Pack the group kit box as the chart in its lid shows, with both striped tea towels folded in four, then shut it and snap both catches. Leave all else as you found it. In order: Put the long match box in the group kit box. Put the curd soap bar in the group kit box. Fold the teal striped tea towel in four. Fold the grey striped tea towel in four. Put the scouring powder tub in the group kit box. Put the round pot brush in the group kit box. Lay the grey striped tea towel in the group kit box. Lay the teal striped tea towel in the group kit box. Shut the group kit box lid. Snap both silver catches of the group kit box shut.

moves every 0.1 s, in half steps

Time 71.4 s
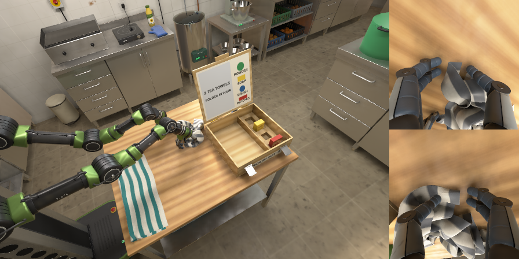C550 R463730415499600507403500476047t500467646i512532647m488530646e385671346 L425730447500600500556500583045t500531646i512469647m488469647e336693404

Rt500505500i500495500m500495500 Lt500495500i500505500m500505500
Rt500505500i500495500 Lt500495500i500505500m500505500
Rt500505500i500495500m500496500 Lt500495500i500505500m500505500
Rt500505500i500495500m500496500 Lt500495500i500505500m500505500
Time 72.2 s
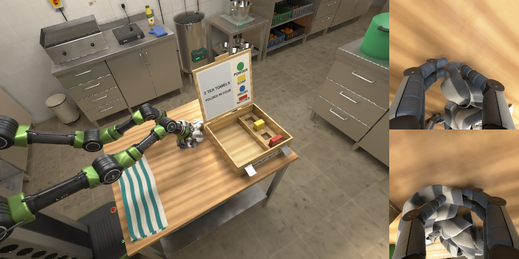C550 R463730415499600507403500476028t500477646i512522647m488521646e385672346 L425730448500600500556500583025t500521646i512480647m488479647e335693403

R495506496t500505500i500495500m500496500 L499502498t500495500i500505500m500505500
Rt500505500i500495500m500496500 Lt500495500i500505500m500505500
Rt500505500i500495500m500496500 Lt500495500i500505500m500505500
R495504496t500505500i500495500m500496500 Lt500495500i500505500m500505500
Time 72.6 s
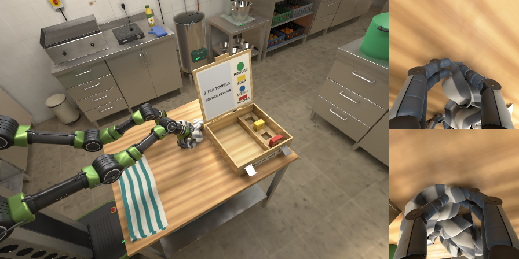C550 R463730415499600507403500476017t500482645i512517647m488516646e385672346 L425730448500600501556500583014t500516646i512486647m488484647e335693403

Rt500505500i500495500m500496500 Lt500495500i500505500m500505500
Rt500505500i500495500m500496500 Lt500494500i500505500m500505500
Rt500505500i500495500m500496500 Lt500494500i500506500m500505500
Rt500505500i500495500m500495500 Lt500494500i500506500m500506500
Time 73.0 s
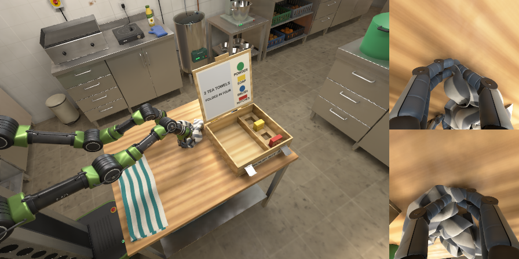C550 R463730415499600507403500476007t500487645i512512647m488512647e385672346 L425730448500600501556499583004t500511646i512491647m488490647e335693403

Rt500505500i500494500m500495500 Lt500494500i500506500m500506500
Rt500505500i500494500m500495500 Lt500493499i500507499m500506499
Rt500505500i500494499m500495500 Lt500498499i500507499m500507499
Rt500501500i500493499m500494500 Lt500496498i500504498m500504498
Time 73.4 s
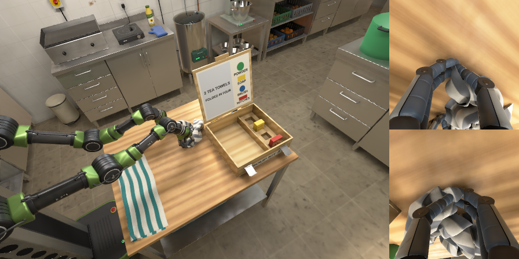C550 R462730415499600507403500476001t500490646i512509648m488508647e385672346 L425730447500600500556500583000t500509647i512494648m488492648e336693403

Ri500492499m500494499 L498504499t500487494i500511495m500510495
Rt500503499i500496499 Lt500479490i500516492m500515492
Rt500513495i500490495m500492496 L498502499t500476487i500520490m500519491
Rt500520490i500485492m500486493
R497506495t500525487i500481490m500483491 Lm500519491
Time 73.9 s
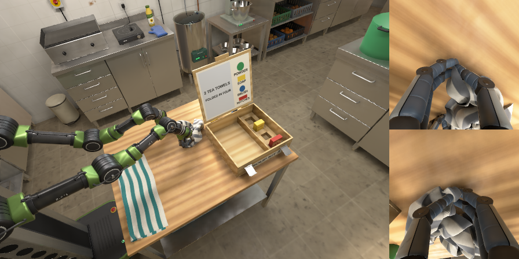C550 R463730415499600507403500476000t500490646i512507648m488505647e385671346 L425730447500600500556500583000t500508646i512494648m488493647e336693403

Rt500524487m500483491
R495504495
hold
hold
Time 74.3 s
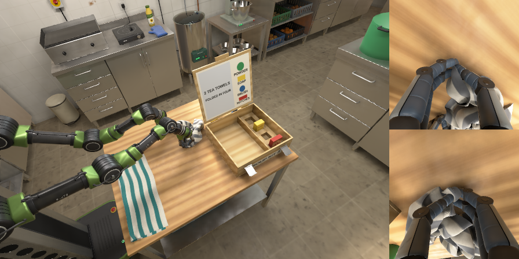C550 R462730415498600507403500476000t500491646i512507647m488504647e385672346 L425730447500600500556500583000t500508646i512494648m488493647e336693403

R497500497500500500500 L498498499500504500500
R497492497499498498500 L498490499501510498500
R497482497497496497500 L498480499501518496500
R495468496495494495500 L496468499504526495500
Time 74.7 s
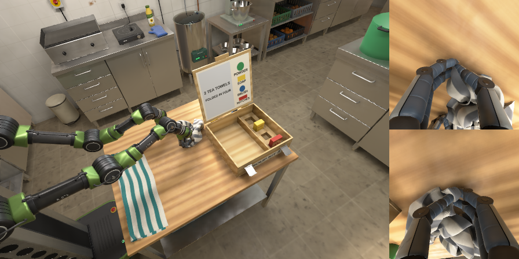C550 R463729415499600506403501475000t500491646i512507648m488504647e384673346 L425729448501600500560499580000t500507646i512495648m488494647e335694404

R494452492496494493500 L495454496504532495500
R491444487497492489500t500520489 L491444495506536493500i500513492
R490438476499494487500 L490436493507532490500
R489432466502494484500 L485432487508526488500
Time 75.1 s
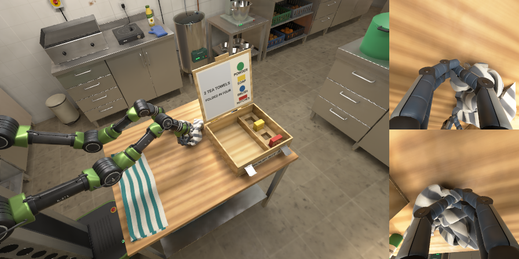C550 R462720414505600504405506471000t500494645i512506647m488502646e382678344 L424720447505600503574494567000t500505645i512501645m488494647e333696404

R487426451505498483500 L480428482509516484500i500512493
R484422437507498481500 L475422478509508482500
R481418428510500480500 L473418476510502478500
R481418426510500478500 L472416475512500478500
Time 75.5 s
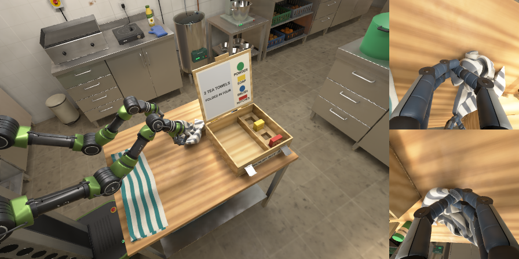C550 R460707404516598509406518470000t500494645i512506647m488502646e378690338 L421707444516598508577482561000t500505645i512501645m488494647e329701402

R479418426510500478500 L472416475512500478500
R481418426510500478500 L470418475512500478500
R481418426512500480500 L470418475510500478500
R481418426512500480500 L472418474510500478500
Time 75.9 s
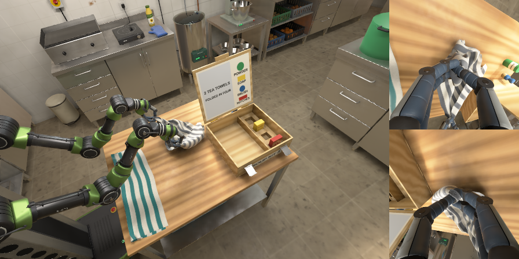C550 R457693392529594515410532472000t500494645i512506647m488502646e375699332 L416693440529594515574468559000t500505645i512501645m488494647e327704400

R481418426510500480500 L472418474510500480500
R481418426510502478500 L472420474512500480500
R482422424510502480500 L470422475510498480500
R480424422511504484500 L468426474510498480500
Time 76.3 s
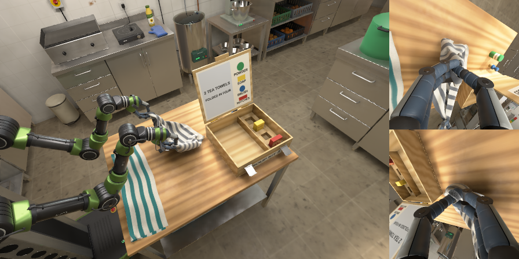C550 R455679380541589522414545475000t500494645i512506647m488502646e374703327 L412679436540589521569455557000t500505645i512501645m488494647e326705397

R479430417511506489500 L466430472508496479500
R479434413511508491500 L467436470506494479500
R477438411510510493500 L465438469504494478500
R478440409512510495500 L465440469503494480500
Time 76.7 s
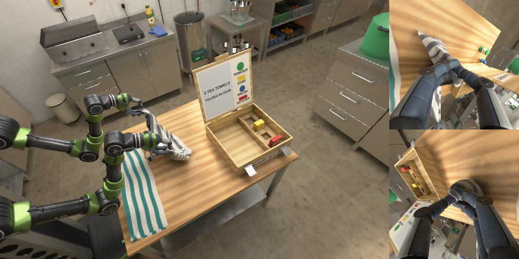C550 R452668365547584526417552482000t500494645i512506647m488502646e376705322 L407667431551582526561444556000t500505645i512501645m488494647e326706395

R478440409512512495500 L465440469503494480500
R478440409512512495500 L464442471503494480500
R478440409510512494500 L465442469503494480500
R478440409510510494500 L462442471505492481500
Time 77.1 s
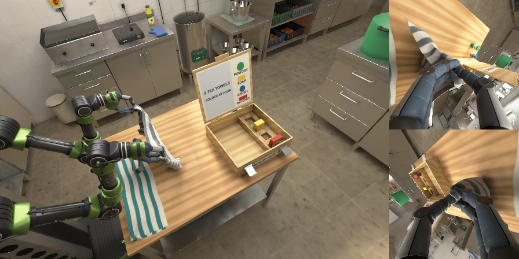C550 R448658350552581529418556491000t500494645i512506647m488502646e380703318 L401657426559575530552436557000t500505645i512501645m488494647e327706392

R478440409512510495500 L465440469505492481500
R478442409512510495500 L465440469503494480500
R478440409512512495500 L465442469503494480500
R477442411510512494500 L465444469503494480500
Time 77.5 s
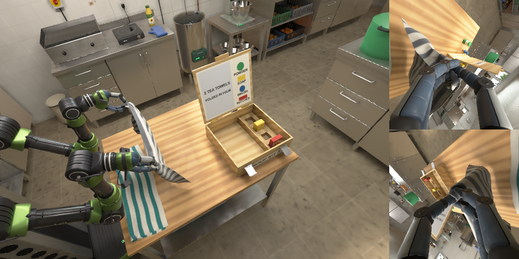C550 R445648334556577531419559500000t500494645i512506647m488502646e387700311 L396647421566567534542429557000t500505645i512501645m488494647e329705388

R477444419509510496500 L466448472503494482500
R481452428509508496500 L469454477502494484500
R486464446507506498500 L476464483503496488500
R490474462 L484474489503496490500
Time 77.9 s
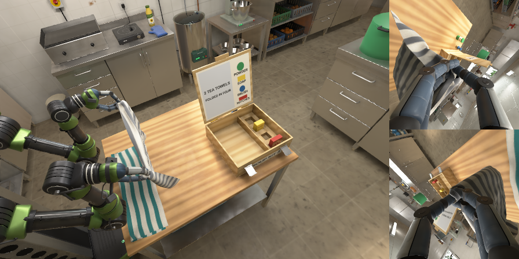C550 R442639321559574532421560508000t500494645i512506647m488502646e395694304 L391639416571559537533425557000t500505645i512501645m488494647e331704384

R493486479502504499500 L489486495
hold
L495498503
hold
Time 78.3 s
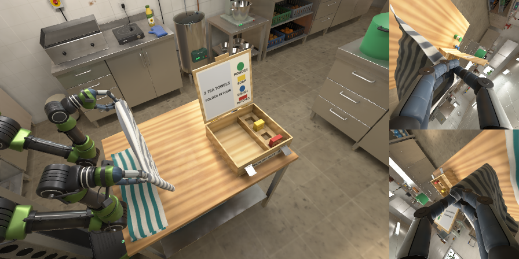C550 R442638318560573532421561510000t500494645i512506647m488502646e396693303 L390637416572557539530424557000t500504644i512501645m488493647e331704383

hold
hold
hold
hold
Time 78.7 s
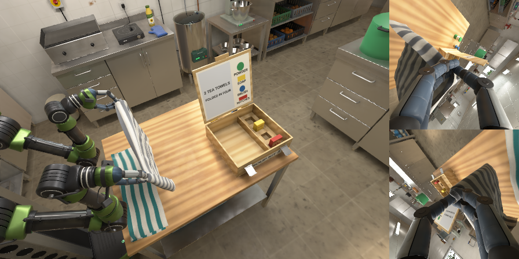C550 R442638318560573532421561510000t500494645i512506647m488502646e396693303 L390637416572557539530424557000t500504644i512501645m488493647e331703383

hold
hold
R499498496 L495498505
R500498494 L493500509
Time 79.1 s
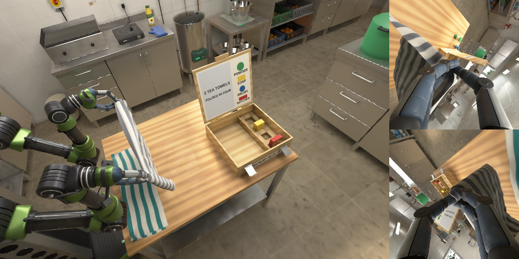C550 R442638318560573532421561510000t500494645i512506647m488502646e396693303 L390637416572557539530424557000t500504644i512501645m488493647e331703383

R500498492 L491500510
R502498492 L491500510
R503498490 L490500512
R495498503 L498498499
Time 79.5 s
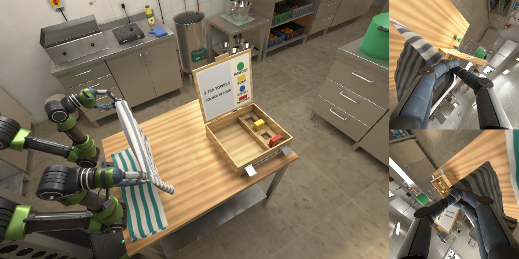C550 R443638317560573532421561510000t500495645i512506647m488502646e397693301 L390637417572557539530424557000t500503644i512500645m488493648e331704384

Lt500482490
hold
hold
hold
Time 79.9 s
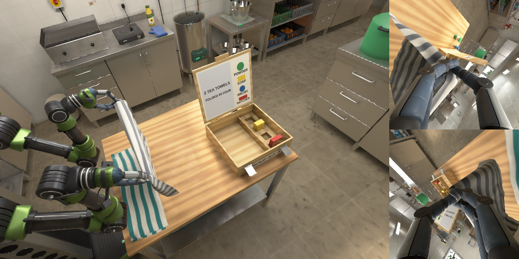C550 R442638318560573532421561510000t500495645i512506647m488502646e396693302 L390637416572557539530424557000t500503644i512500645m488493648e331704383

hold
hold
hold
hold
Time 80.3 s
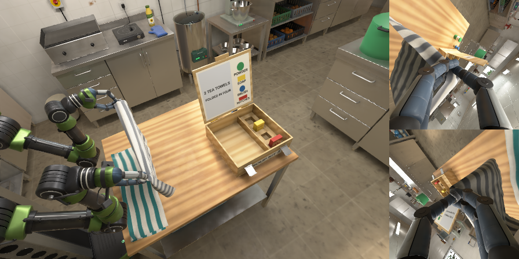C550 R442638318560573532421561510000t500495645i512506647m488502646e396693302 L390637416572557539530424557000t500503644i512500645m488493648e331703383

hold
hold
hold
hold
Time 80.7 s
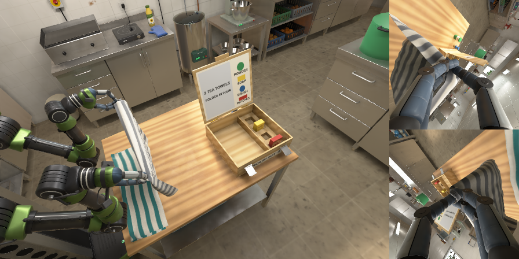C550 R442638318560573532421561510000t500495645i512506647m488502646e396693302 L390637416572557539530424557000t500503644i512500645m488493648e331703383

hold
hold
hold
hold
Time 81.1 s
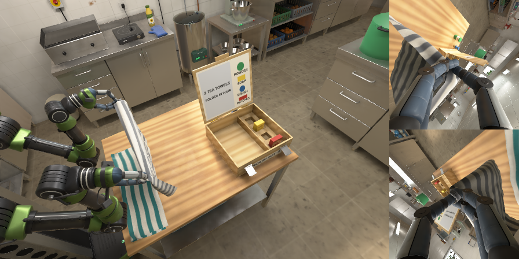C550 R442638318560573532421561510000t500495645i512506647m488502646e396693302 L390637416572557539530424557000t500503644i512500645m488493648e331703383

hold
hold
hold
hold
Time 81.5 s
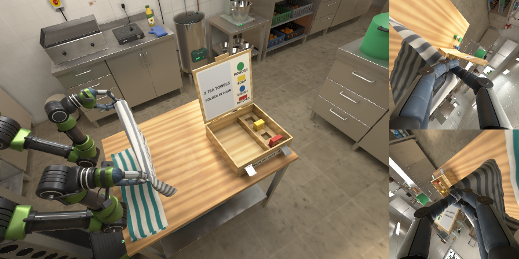C550 R442638318560573532421561510000t500495645i512506647m488502646e396693302 L390637416572557539530424557000t500503644i512500645m488493648e331703383

hold
hold
hold
hold
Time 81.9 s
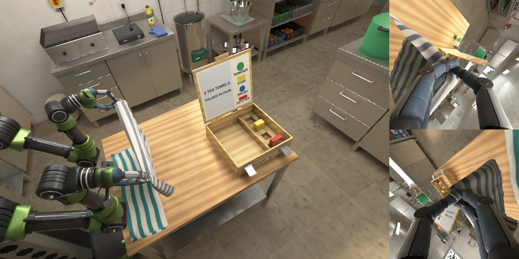C550 R442638318560573532421561510000t500495645i512506647m488502646e396693302 L390637416572557539530424557000t500503644i512500645m488493648e331703383

hold
hold
hold
hold
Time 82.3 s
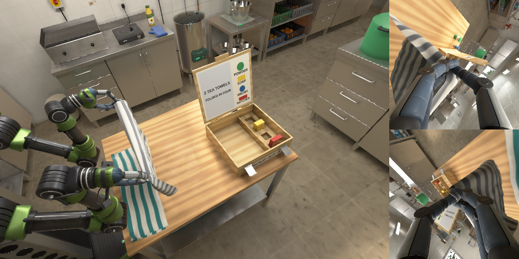C550 R442638318560573532421561510000t500495645i512506647m488502646e396693302 L390637416572557539530424557000t500503644i512500645m488493648e331703383

hold
hold
hold
hold
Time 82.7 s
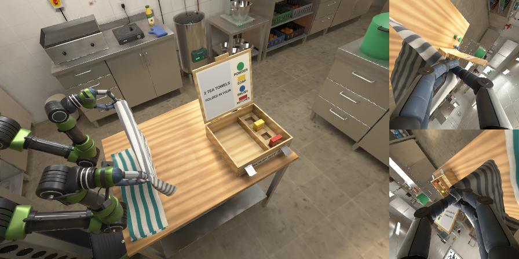C550 R442638318560573532421561510000t500495645i512506647m488502646e396693302 L390637416572557539530424557000t500503644i512500645m488493648e331703383

hold
hold
hold
hold
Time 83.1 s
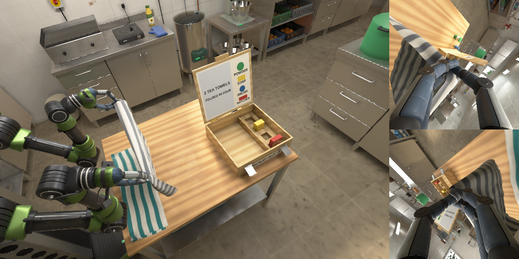C550 R442638318560573532421561510000t500495645i512506647m488502646e396693302 L390637416572557539530424557000t500503644i512500645m488493648e331703383

hold
hold
hold
hold
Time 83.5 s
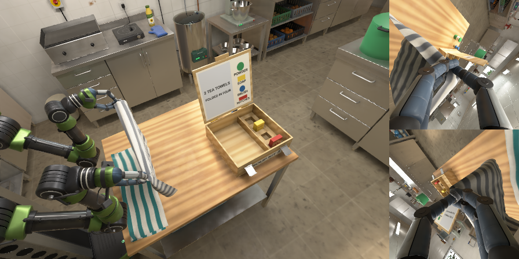C550 R442638318560573532421561510000t500495645i512506647m488502646e396693302 L390637416572557539530424557000t500503644i512500645m488493648e331703383

hold
hold
hold
hold
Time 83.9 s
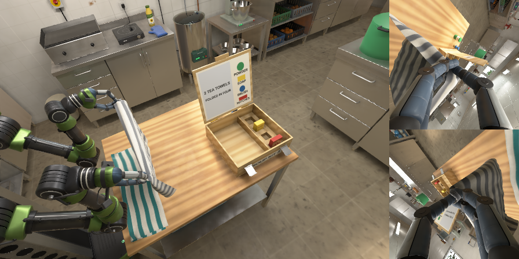C550 R442638318560573532421561510000t500495645i512506647m488502646e396693302 L390637416572557539530424557000t500503644i512500645m488493648e331703383

hold
hold
hold
hold
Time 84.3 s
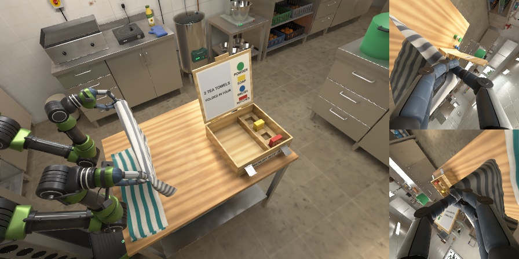C550 R442638318560573532421561510000t500495645i512506647m488502646e396693302 L390637416572557539530424557000t500503644i512500645m488493648e331703383

hold
hold
hold
hold
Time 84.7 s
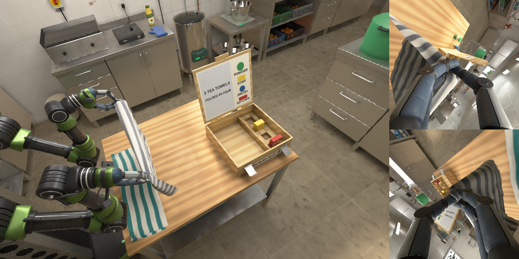C550 R442638318560573532421561510000t500495645i512506647m488502646e396693302 L390637416572557539530424557000t500503644i512500645m488493648e331703383

hold
hold
hold
hold
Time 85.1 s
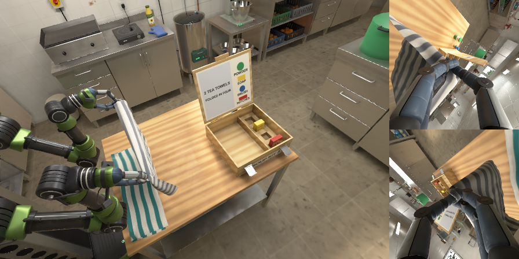C550 R442638318560573532421561510000t500495645i512506647m488502646e396693302 L390637416572557539530424557000t500503644i512500645m488493648e331703383

hold
hold
hold
hold
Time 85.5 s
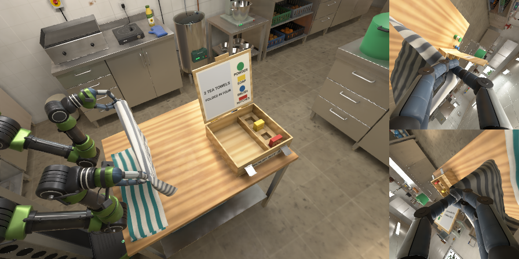C550 R442638318560573532421561510000t500495645i512506647m488502646e396693302 L390637416572557539530424557000t500503644i512500645m488493648e331703383

hold
hold
hold
hold
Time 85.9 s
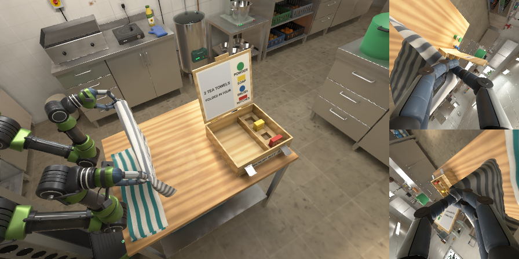C550 R442638318560573532421561510000t500495645i512506647m488502646e396693302 L390637416572557539530424557000t500503644i512500645m488493648e331703383

hold
hold
hold
hold
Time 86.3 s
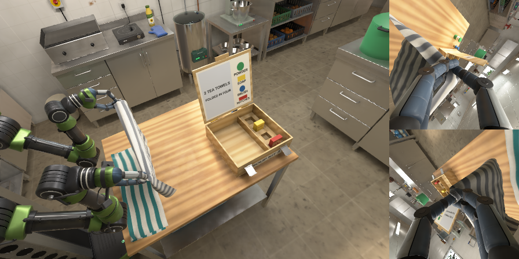C550 R442638318560573532421561510000t500495645i512506647m488502646e396693302 L390637416572557539530424557000t500503644i512500645m488493648e331703383

hold
hold
hold
hold
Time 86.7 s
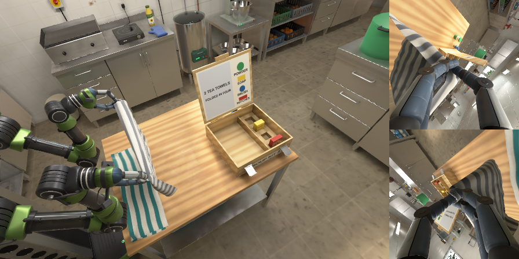C550 R442638318560573532421561510000t500495645i512506647m488502646e396693302 L390637416572557539530424557000t500503644i512500645m488493648e331703383

hold
hold
hold
hold
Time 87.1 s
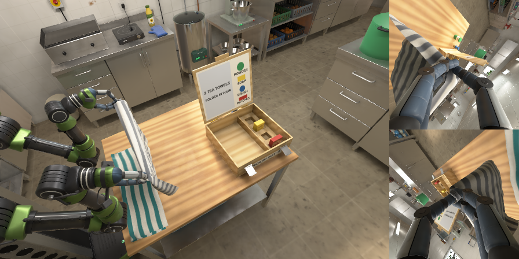C550 R442638318560573532421561510000t500495645i512506647m488502646e396693302 L390637416572557539530424557000t500503644i512500645m488493648e331703383

hold
R498502501498498499500 L498504501
R499506502496496499500 L497508503
R501516502494494498500 L497518503
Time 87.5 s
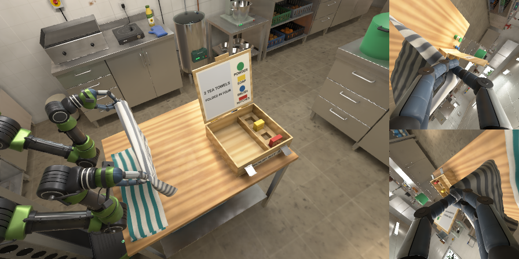C550 R442638318560573532421561508000t500495645i512506647m488502646e396694302 L390638416572557539530424557000t500503644i512500645m488493648e330704383

R501524502495494496500 L499524504
R505532505493492496500 L501534504
R508538508493492496500 L506540508499502502500
R519542514495492496500 L515544514499502504500
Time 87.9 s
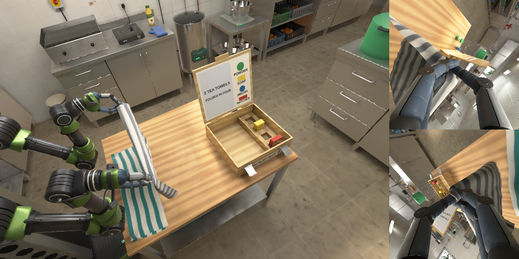C550 R444644319560573532422562503000t500495645i512506647m488502646e392699300 L391644417572558538531424557000t500503644i512500645m488493648e326708383

R530542519497496497500 L528544520500502506500
R543542524501500496500 L542544526499504510500
R554542530 L552542531499504512500
R561542534504504499500 L561540536498506514500
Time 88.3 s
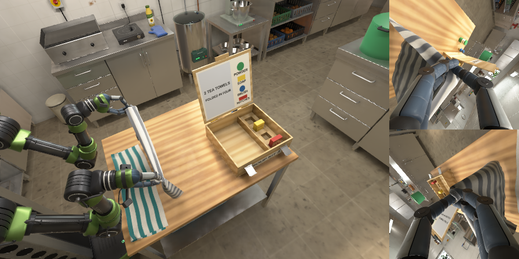C550 R452651323561573532423563502000t500495645i512506647m488502646e386705300 L399652421569562537537426556000t500503644i512500645m488493648e323710386

R565542537504506499500 L562540538498506514500
R565542537506506500500 L564538539500506515500
R565542537506506500500 L564540539500506515500
R563544534 L565542537499504512500
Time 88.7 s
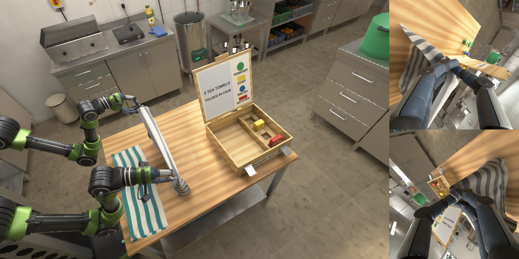C550 R463659329561572533422563507000t500495645i512506647m488502646e382708302 L410659427564569534545430555000t500503644i512500645m488493648e325708389

R561546534 L563546536497504512500
R559550533498500501500 L559550535497502510500
R557554533495500503500 L557554535497502510500
R558556531495498505500 L555556532495500509500
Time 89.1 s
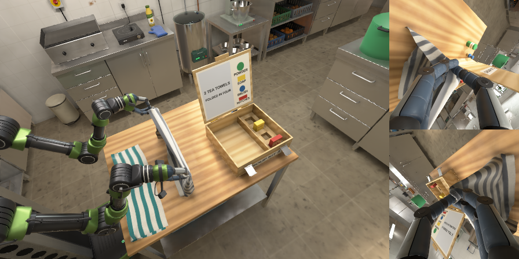C550 R473667335560573532421561507000t500495645i512506647m488502646e381709303 L421668433560573532550434556000t500503644i512500645m488493648e326706392

R556558530495498505500 L555556532496500507500
R556558530493496504500 L553556532496500507500
R556558530493496504500 L553558532496500507500
R556558530492496506500 L553558532496500507500
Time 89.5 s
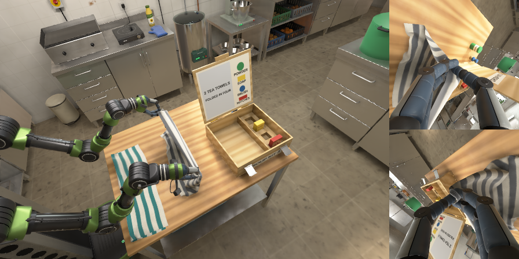C550 R483678340557577531419559503000t500495645i512506647m488502646e381708304 L431678438556577530553438558000t500503644i512500645m488493648e328704394

R556558530492496506500 L553558532496500507500
R553558532492496506500 L553558533496500507500
R553558532493496504500 L553558533496500507500
R548552528493496504500 L548554530496500507500
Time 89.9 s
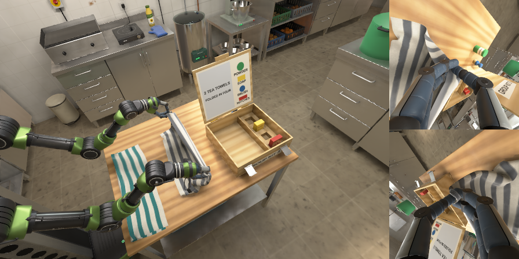C550 R493688345553580528417555498000t500495645i512506647m488502646e384705306 L440688443552580529556442559000t500503644i512500645m488493648e331701397

R543546524493496504500 L541546526496500505500
R533534517 L530534519497500503500
R522522512 L521524514
R511512505498498499500
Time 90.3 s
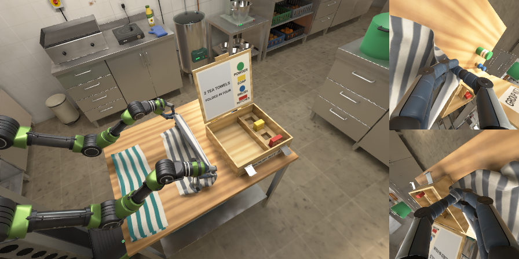C550 R499694348551582527416554496000t500495645i512506647m488502646e386703307 L446694446550582527558445560000t500503644i512500645m488493648e334697398

hold
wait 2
L497500503
hold
hold
